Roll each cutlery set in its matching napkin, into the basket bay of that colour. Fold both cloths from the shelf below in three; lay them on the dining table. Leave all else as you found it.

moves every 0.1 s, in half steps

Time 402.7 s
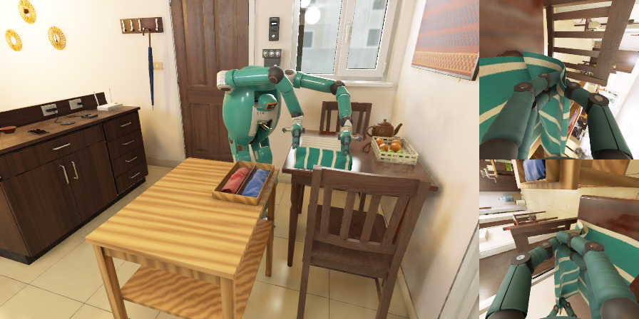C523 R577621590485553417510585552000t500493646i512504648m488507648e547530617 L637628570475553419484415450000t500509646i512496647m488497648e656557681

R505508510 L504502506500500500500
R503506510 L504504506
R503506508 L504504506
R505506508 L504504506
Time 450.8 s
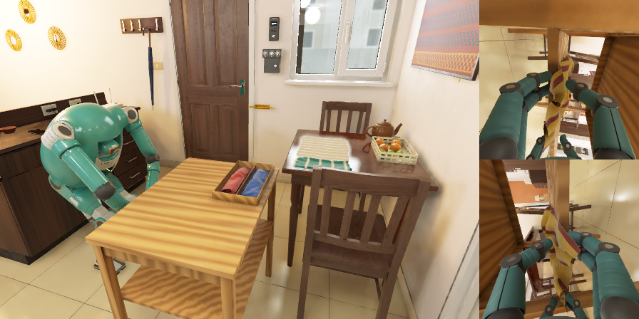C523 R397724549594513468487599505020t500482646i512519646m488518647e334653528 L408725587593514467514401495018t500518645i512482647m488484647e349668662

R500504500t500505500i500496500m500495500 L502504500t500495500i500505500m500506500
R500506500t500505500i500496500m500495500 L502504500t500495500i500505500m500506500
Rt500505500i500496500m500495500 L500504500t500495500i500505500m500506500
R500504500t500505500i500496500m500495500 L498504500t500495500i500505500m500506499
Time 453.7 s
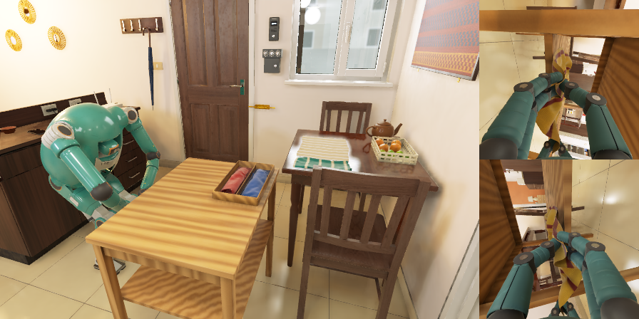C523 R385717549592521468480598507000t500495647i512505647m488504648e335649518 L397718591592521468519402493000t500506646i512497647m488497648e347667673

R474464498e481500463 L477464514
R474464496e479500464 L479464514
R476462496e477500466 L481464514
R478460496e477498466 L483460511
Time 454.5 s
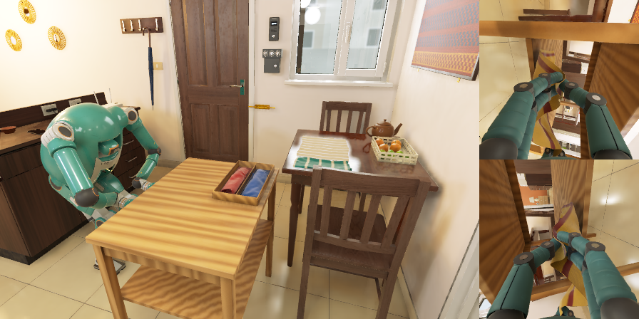C523 R375700547592522467479598507000t500495647i512505647m488504648e325648503 L390701597592521468520402493000t500506646i512497647m488497648e345664685

R489456493e474496470 L492456507
R491456493e474496474 L496456506
R494456494e474494474 L498456506
R494456494e474496476 L498458506
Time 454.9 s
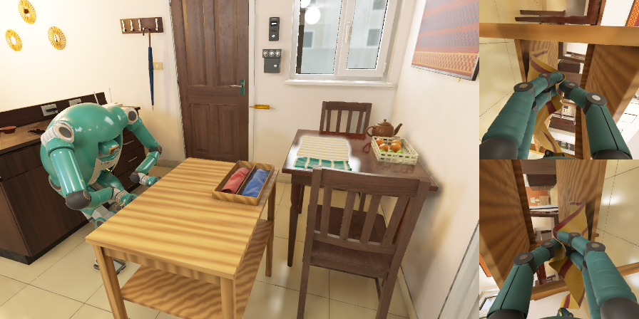C523 R373690546592522467479598507000t500495647i512505647m488504648e320647497 L389691599592521468520402493000t500506646i512497647m488497648e346662689

R493456492e474496478 L498456506
R495456492e474498478 L498456504
R498454494e472498480 L498456504
R496456494e473498484 L500454504
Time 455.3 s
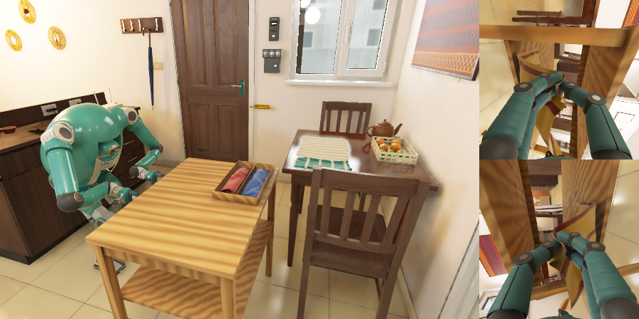C523 R372680544592522467479598507000t500495647i512505647m488504648e314646492 L388682600592521468520402493000t500506646i512497647m488497648e347661691

R496456496e473500486 L500456504
R498460496e473502488 L500462504
R498466496e475504492 L500466502
R500476498e479504494 L500476502
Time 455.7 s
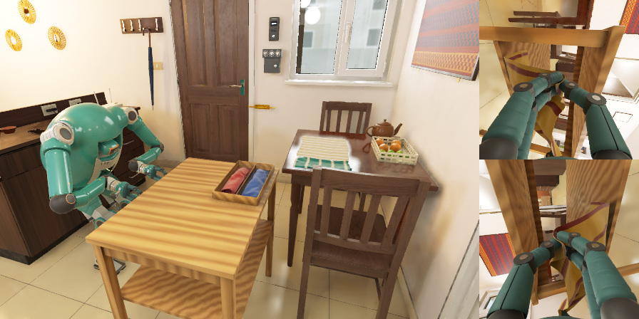C523 R371671543592522467480598507000t500495647i512505647m488504648e308646489 L388673600592521468519402493000t500506646i512497647m488497648e349659692

R500486498e484504497 L500486500
R500492500e492502499 L500492500
Re496502500 L500498500
hold
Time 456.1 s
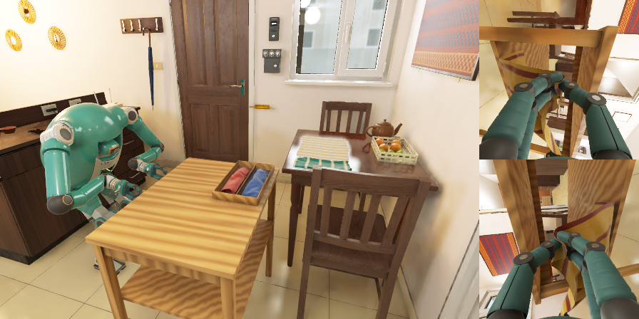C523 R371669543592521467480598507000t500495647i512505647m488504648e306647489 L389671601593520468519402493000t500506646i512497647m488497648e349659692

hold
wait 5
R500498500 L500498500
R500492500e482500501 L500490500e484498505
R502480500e464496503 L502478500e468490506
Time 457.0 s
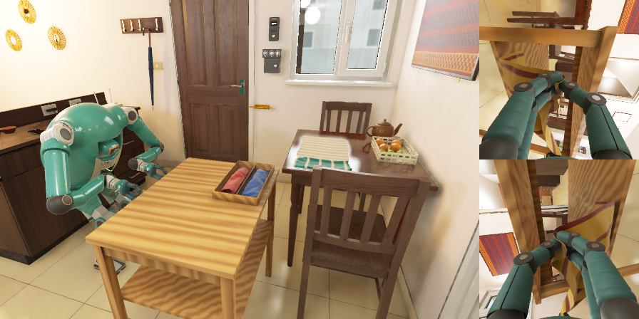C523 R371668543592521467480598507000t500495647i512505647m488504648e304647489 L389670601593520468519402493000t500506646i512497647m488497648e348659693

R500466500500500498500e458486505 L500468500e464480507
R500456500e460478507 L500458498500502498500e466472505
R500450500e462474507 L500448498e468470503
R500448500e466472507 L500446500e472468500
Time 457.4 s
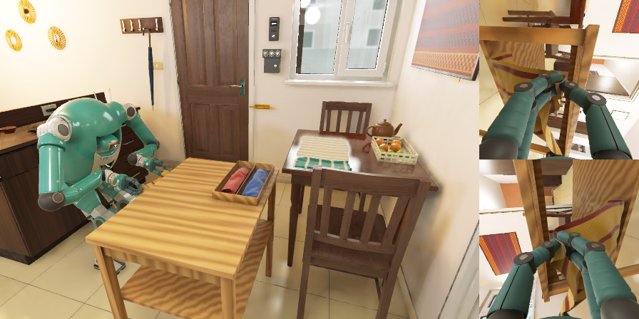C523 R371659543592521467481598507000t500495647i512505647m488504648e296643490 L389660600592520467518402493000t500506646i512497647m488497648e340653694

R500452500e474468506 L500454500e478466500
R502458500500500498500e478466506 L502458500e482464499
R502458500e479466508 L502458500e484462499
R500460498e479462508 L500460500e484460499
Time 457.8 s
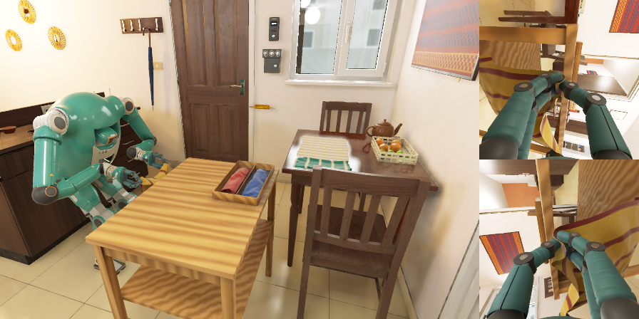C523 R372648543592520467481598507000t500495647i512505647m488504648e291636492 L389650600592520467518402493000t500506646i512497647m488497648e336645693

R500456500e479460508 L500458500e484460499
R500456500e481460508 L500456500500500498500e484460499
R500458500e481460508 L500456500e484458499
R500460500e479460510 L500458500e486458499
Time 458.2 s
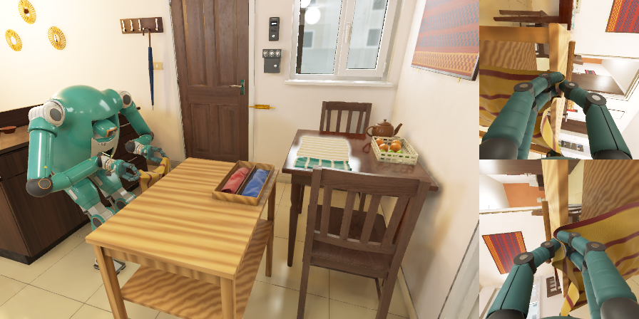C523 R372638543592520467481598507000t500495647i512505647m488504648e286627494 L389640600593519467517402493000t500506646i512497647m488497648e333636693

R500458500e479458510 L500458500e484456499
R500462500e477458512 L500462500e482456499
R500462500e475458512 L500462500e482456499
R498466500e471460514 L498466502e480456500
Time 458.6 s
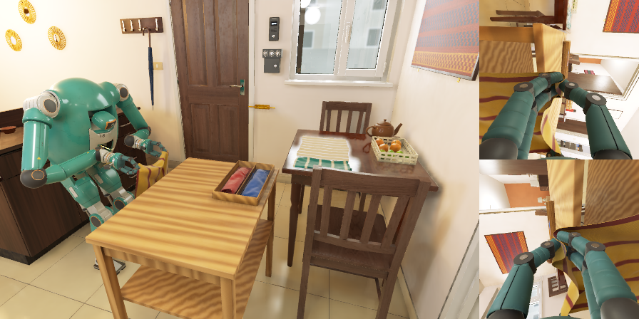C523 R372629543592520467482598507000t500495647i512505647m488504648e281618496 L389631600593519467517402493000t500506646i512497647m488497648e329627693

R496476502e469462516 L498474502500500502500e476458500
R496488502500500502500e469470518 L496488500e476464498
R496502500500500504500e473490516 L496502500500500504500e480484498
Re485504507 L496508500
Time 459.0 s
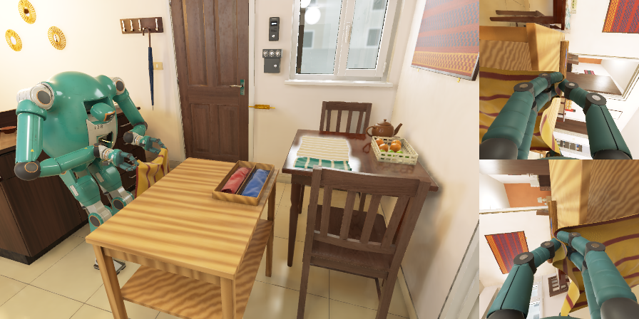C523 R371626543592521467480598507000t500495647i512505647m488504648e275611500 L389628600592520467519402493000t500506646i512497647m488497648e324619693

hold
R502492500
hold
hold
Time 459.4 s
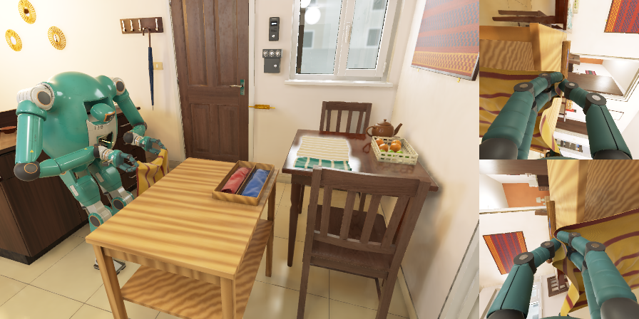C523 R371627543592521467480598507000t500495647i512505647m488504648e274612500 L388629600592521467520402493000t500506646i512497647m488497648e324620693

hold
hold
hold
hold
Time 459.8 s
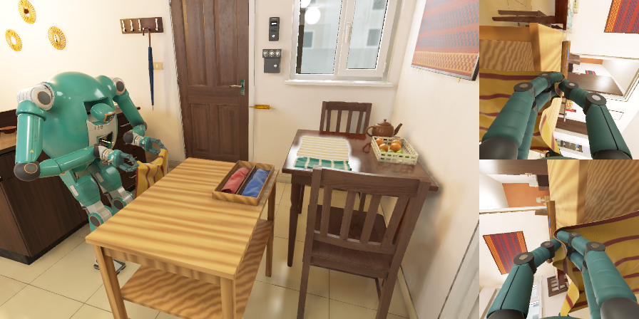C523 R371627543592521467480598507000t500495647i512505647m488504648e274612500 L388628600592521467520402493000t500506646i512497647m488497648e324620693

hold
hold
hold
hold
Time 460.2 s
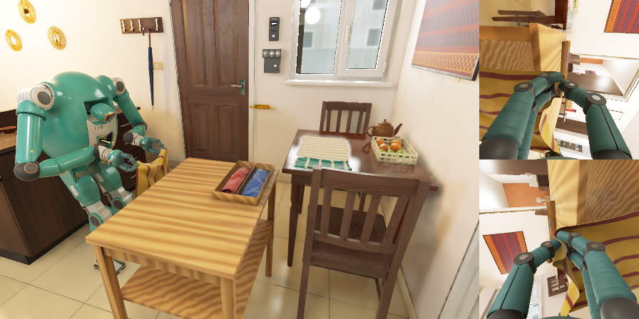C523 R371627543592521467480598507000t500495647i512505647m488504648e274612500 L388628600592521467520402493000t500506646i512497647m488497648e324620693

hold
hold
hold
hold
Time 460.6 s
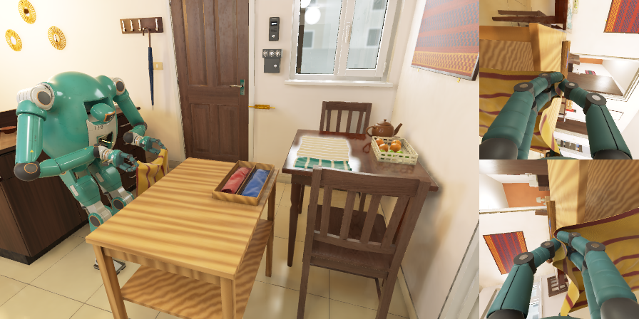C523 R371627543592521467480598507000t500495647i512505647m488504648e274612500 L388628600592521467520402493000t500506646i512497647m488497648e324620693

hold
hold
hold
hold
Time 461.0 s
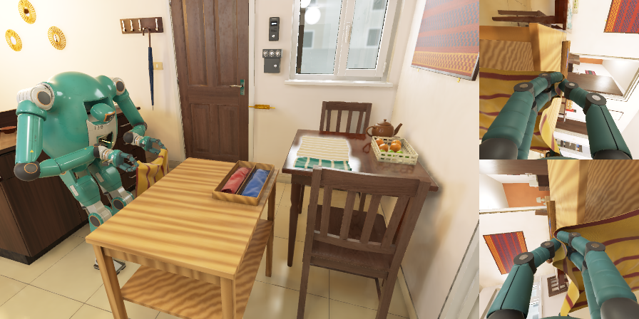C523 R371627543592521467480598507000t500495647i512505647m488504648e274612500 L388628600592521467519402493000t500506646i512497647m488497648e324620693

hold
hold
hold
hold
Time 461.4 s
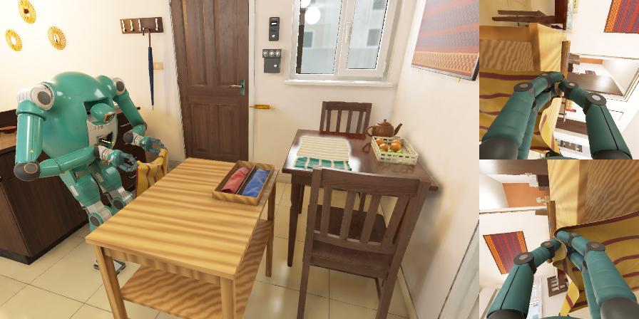C523 R371627543592521467480598507000t500495647i512505647m488504648e274612500 L388628600592521467519402493000t500506646i512497647m488497648e324620693

hold
hold
hold
hold
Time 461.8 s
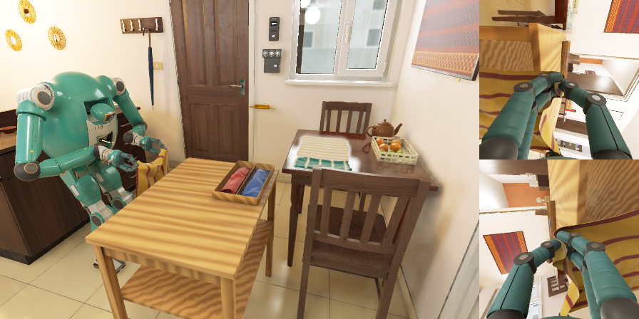C523 R371627543592521467480598507000t500495647i512505647m488504648e274612500 L388628600592521467519402493000t500506646i512497647m488497648e324620693

hold
hold
hold
hold
B500498500
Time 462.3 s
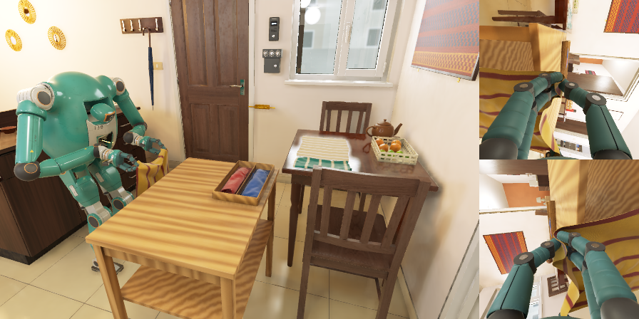C523 R371627543592521467480598507000t500495647i512505647m488504648e274612500 L388628600592521467519402493000t500506646i512497647m488497648e324620693

B500494500
B500491500
B499487500
B499484500
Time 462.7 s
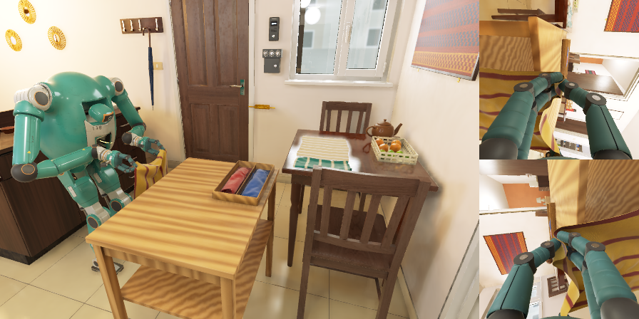C523 R370627540592521467480598507000t500495647i512505647m488504648e273612497 L387628597592521467520402493000t500506646i512497647m488497648e322620690

B499481499
B499478499
B499475500
B500473500
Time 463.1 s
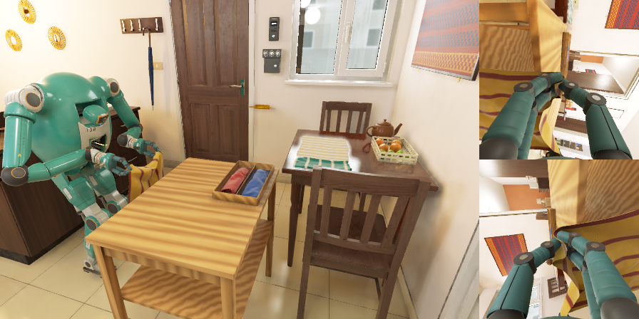C523 R366627531592521467480598507000t500495647i512505647m488504648e270612488 L384628588592521467519402493000t500506646i512497647m488497648e319620680

L500500500 B499470499
B499468499
B499466500
B499465500
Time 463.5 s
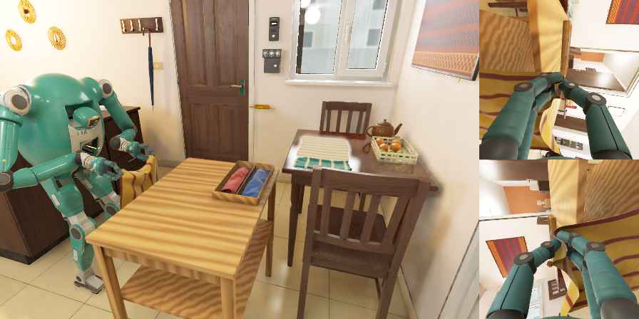C523 R361627517592521467480598507000t500495647i512505647m488504648e265612475 L379628575592521467519402493000t500506646i512497647m488497648e315620667

B499464499
B498463499
B498462499
B499462499
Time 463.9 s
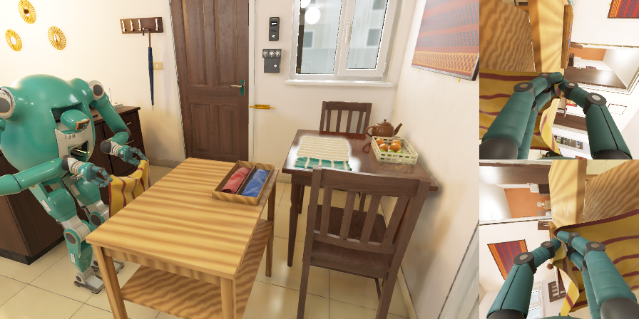C523 R355627502592521467480598507000t500495647i512505647m488504648e259612459 L373628559592521467519402493000t500506646i512497647m488497648e309620652

B499462499
B499462500
B499463500
B498464499
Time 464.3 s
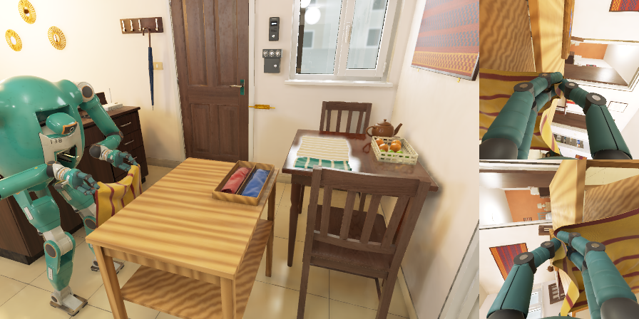C523 R349627485592521467480598507000t500495647i512505647m488504648e253612443 L367628543592521467519402493000t500506646i512497647m488497648e303620636

B498466499
B499467499
B499469500
B499471500
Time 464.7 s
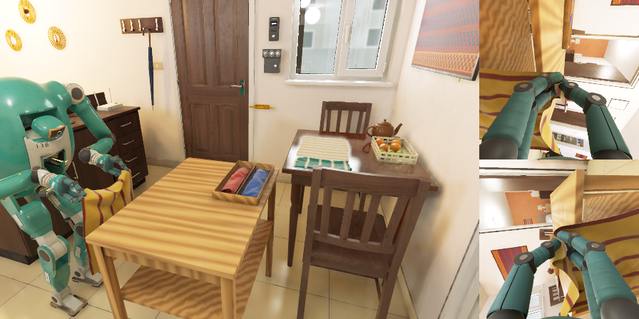C523 R344627471592521466480598507000t500495647i512505647m488504648e247612430 L362628529592521467519402493000t500506646i512497647m488497648e298620622

B499473500
B499476499
B499479499
B500482500
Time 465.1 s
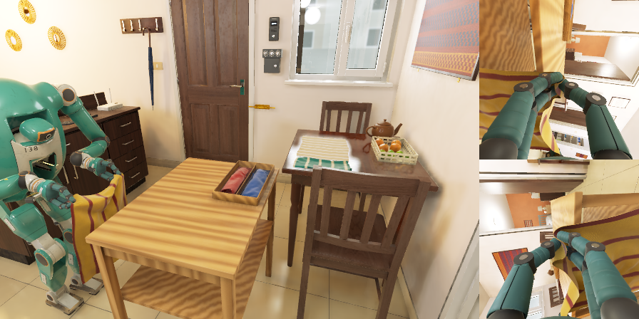C523 R340627461592521466480598507000t500495647i512505647m488504648e243612419 L358628518592521466519402493000t500506646i512497647m488497648e294620612

B500485500
B500489500
B499492500
B499495500
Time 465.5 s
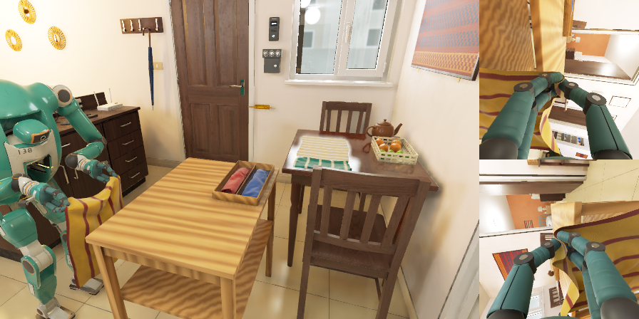C523 R338627456592521466480598507000t500495647i512505647m488504648e241612414 L356628513592521466519402493000t500506646i512497647m488497648e292620607

hold
hold
hold
hold
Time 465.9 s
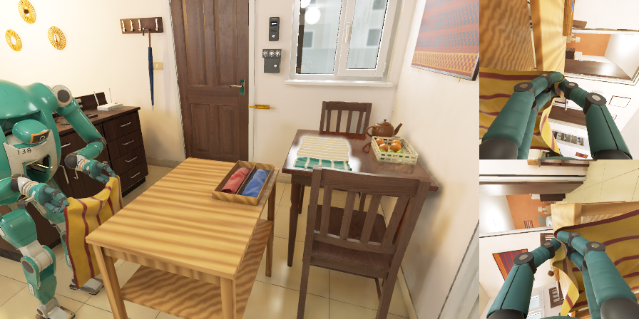C523 R338627456592521466480598507000t500495647i512505647m488504648e241612414 L356628513592521466519402493000t500506646i512497647m488497648e292620606

hold
hold
R504494498500500502500 L504494500500500502500
R506486496 L508486499
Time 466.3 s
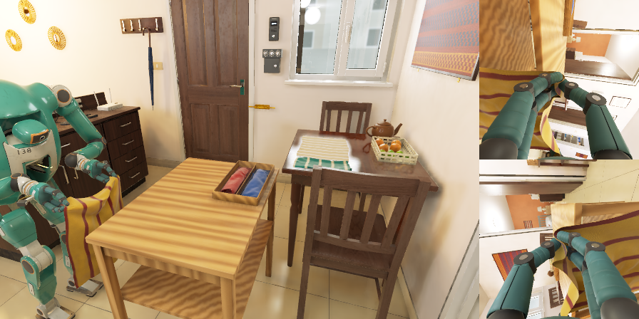C523 R338626455592522466479598507000t500495647i512505647m488504648e241612414 L356627513592521466520402493000t500506646i512497647m488497648e292620606

R511474493502500506500 L514474497502500506500
R517464489505500508500 L520462494505500510500
R523454486505498510500 L526450494505498510500
R523448484505498512500 L528446494505498512500
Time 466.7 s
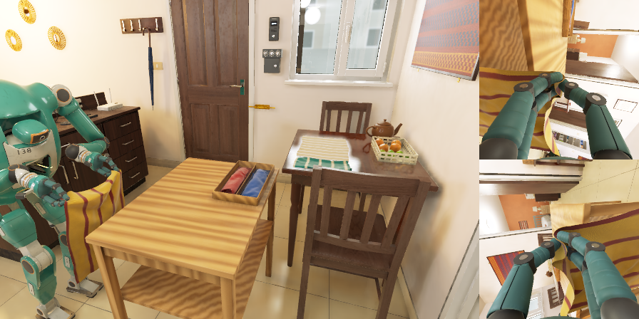C523 R342617453590529468473596510000t500495647i512505647m488504648e245610411 L361619512590528468527404490000t500506646i512497647m488497648e298619603

R523444486505500512500 L528442494503500512500
R523444486503500512500 L526442494503500512500
R521442488503500510500 L524440496505498512500
R519442488505500510500 L522440496505500510500
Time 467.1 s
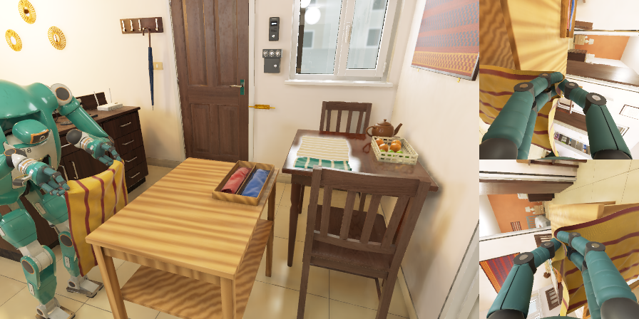C523 R347605450587537469465593512000t500495647i512505647m488504648e255605408 L367606511587537469535407488000t500506646i512497647m488497648e309617596

R519442488505500510500 L520440494505500510500
R517440491503500510500 L518438497503500510500
R515440493503500510500 L518438497503500510500
R515440493503500510500 L516438497505500510500
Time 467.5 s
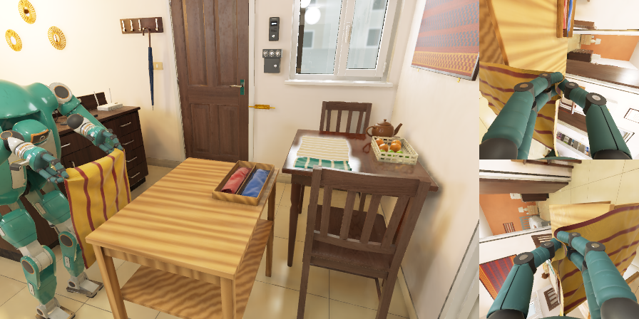C523 R350592448584545470458590515000t500495647i512505647m488504648e266599407 L371592510584545470542411485000t500506646i512497647m488497648e320613587

R517442491503500510500 L516440495505498510500
R517442491503500508500 L518440495503498508500
R519442490502502506500 L520440494502500506500e540468453
R521442490502502506500 L522440494502500504500e537466455
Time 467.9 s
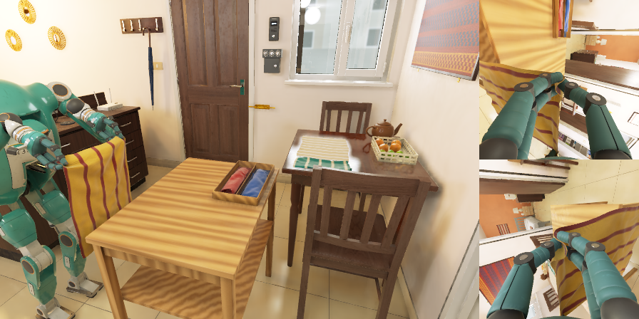C523 R354579446582550471453587517000t500495647i512505647m488504648e277592407 L375579509581550471547414483000t500506646i512497646m488497648e331606577

R521444490502500504500 L522442494500500504500e537462459
R523446490500500504500 L524444494500500504500e537460463
R521452490 L521450492
R519458492500500502500 L520456494502498502500
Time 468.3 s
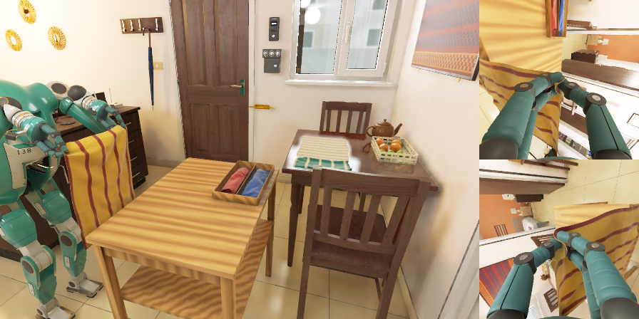C523 R359568444580553471450585517000t500495647i512505647m488504648e286584408 L380568507580552471549415483000t500506646i512497646m488497648e339597568

R513470493 L514470497
R510482495 L510482497e514480499
R504492498 L504492500e508488505
hold
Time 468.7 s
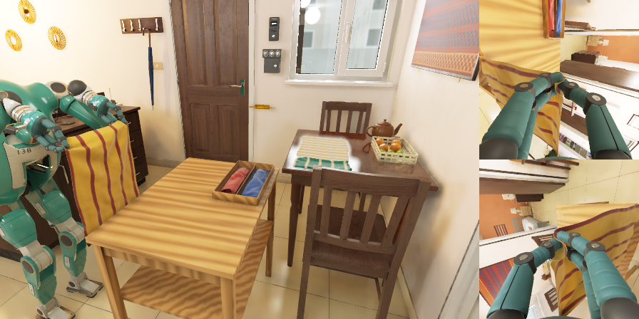C523 R361564444580553472450585517000t500495647i512505647m488504648e288581408 L381564507580553472550415482000t500506646i512497646m488497648e342592567

hold
hold
hold
hold
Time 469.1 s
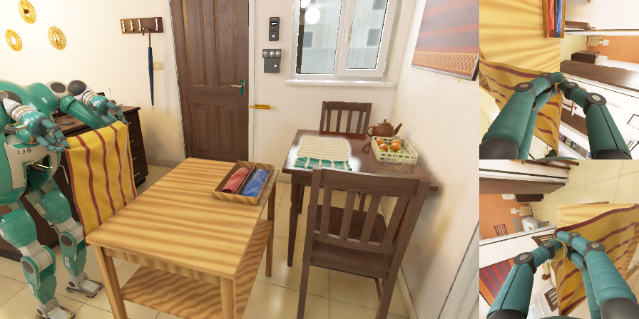C523 R361564444580553472450585517000t500495647i512505647m488504648e288581408 L381564507580553472550415482000t500506646i512497646m488497648e342592567

hold
hold
hold
hold
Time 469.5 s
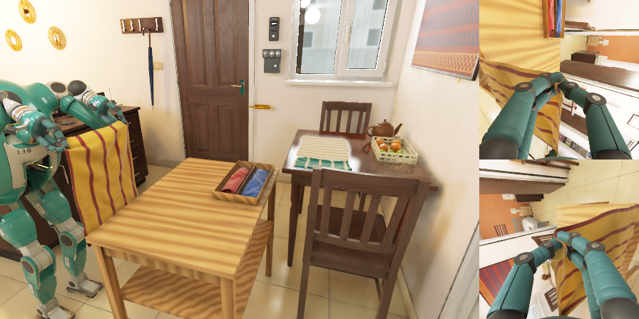C523 R361564444580553472450585517000t500495647i512505647m488504648e288581408 L381564507580553472550415482000t500506646i512497646m488497648e342592567

hold
hold
hold
hold
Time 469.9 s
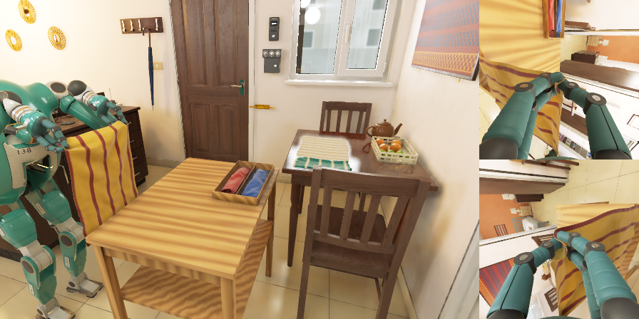C523 R361564444580553472450585517000t500495647i512505647m488504648e288581408 L381564507580553472550415482000t500506646i512497646m488497648e342592567

hold
hold
hold
R502500500 L502500500
R506500498 L506500500
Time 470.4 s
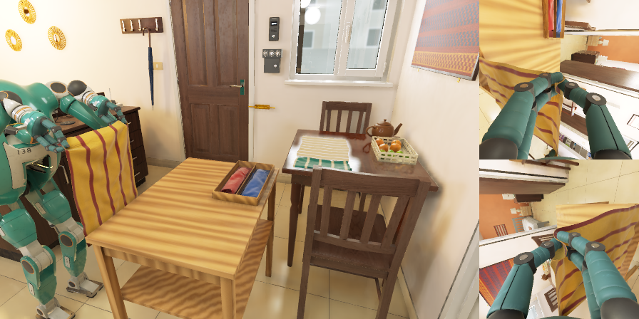C523 R361564444580553472450585517000t500495647i512505647m488504648e288581408 L382564507580553472550415482000t500506646i512497646m488497648e342592567

R512500497 L512500499
R524502496 L524500496
R534506493 L534500493
R542506493 L544502493
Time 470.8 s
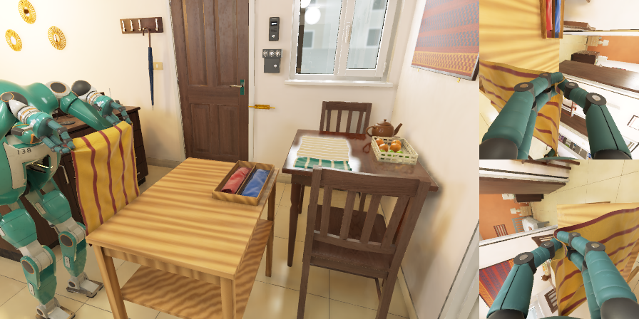C523 R367565443580553472450585517000t500495647i512505647m488504648e289580408 L387564505580553472550415482000t500506646i512497646m488497648e343591568

R547506490502500500500e509502511 L547504490498500500500
R549508490 L549504490
R549512490 L549506488
R547510488 L549508486e504496496
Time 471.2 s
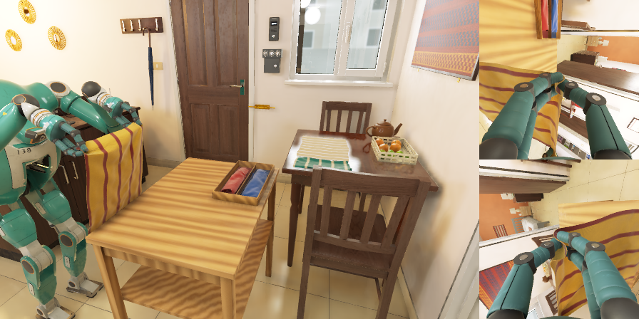C523 R378567441580553472450585518000t500495647i512505647m488504648e291580411 L398566503580553472550415483000t500506646i512497646m488497648e344590569

R547512486 L547508486e504498494
R547512486 L545510486e504496496
R547512486 L545510488e504494498
R545514486 L545514488e502494496
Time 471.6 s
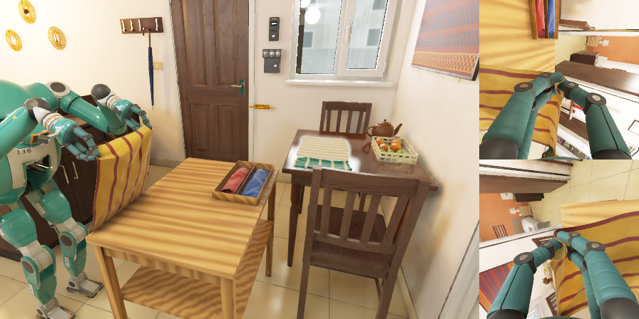C523 R389570438580553472450585518000t500495647i512505647m488504648e294579412 L409568500580553472550415483000t500506646i512497646m488497648e345589567

R545518486 L545518486e502496496
R545518484 L545520484e502496494
R543522483 L543522485e501496492
R541524485 L541522485e501496492
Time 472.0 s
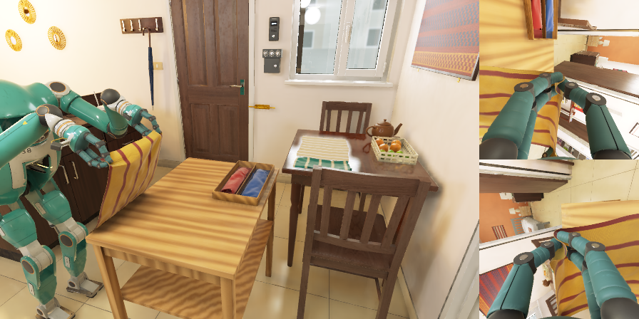C523 R399574434580553472450585518000t500495647i512505647m488504648e296578414 L419573497580553472550415483000t500506646i512497646m488497648e345587566

R539526485 L541526487e501498492
R539530485 L539530487
R537532487 L537530487
R533534487 L533532487
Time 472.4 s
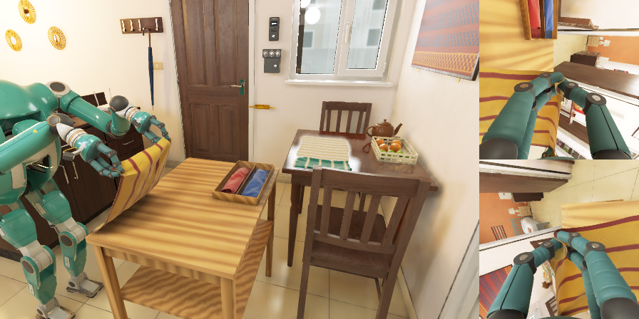C523 R407581431580553472450585518000t500495647i512505647m488504648e298579417 L427579494580553472550415483000t500506646i512497646m488497648e346587564

R531536488 L531536490
R531538488 L529538490
R529540490 L527540490
R525544490 L525542490
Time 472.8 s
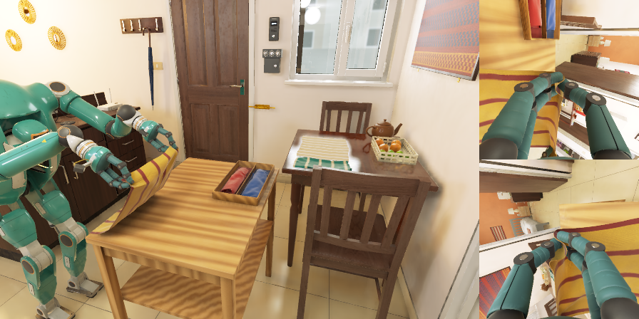C523 R414590429580553472450585518000t500495647i512505647m488504648e299580420 L434588492580553472550415483000t500506646i512497646m488497648e345587562

R521544490 L523544492
R517540493 L520540494
R514536495 L514534497
R508526497 L510524497
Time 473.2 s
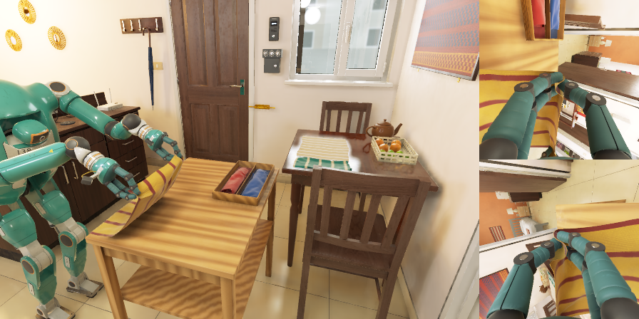C523 R418598428580553472450585518000t500495647i512505647m488504648e300581423 L437597490580553472550415483000t500506646i512497646m488497648e345588561

R504516498 L506516498
hold
hold
R500500500
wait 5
R498500500 L498500502
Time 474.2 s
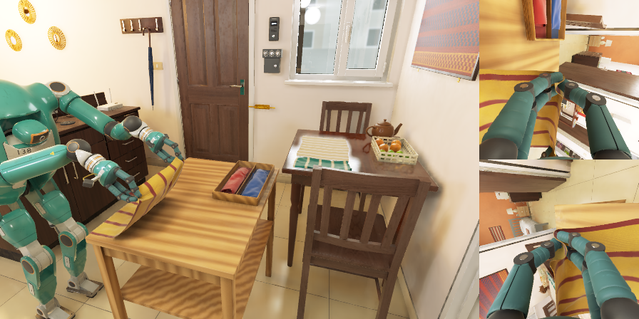C523 R418600428580553472450585518000t500495647i512505647m488504648e300582423 L438598490580553472550415483000t500506646i512497646m488497648e344588560

R496500500 L496500502 B502500500
R494500502 L494500502e494508498 B503500500
R494502502 L494502502 B504500500
R490502503 L492502505 B505500500
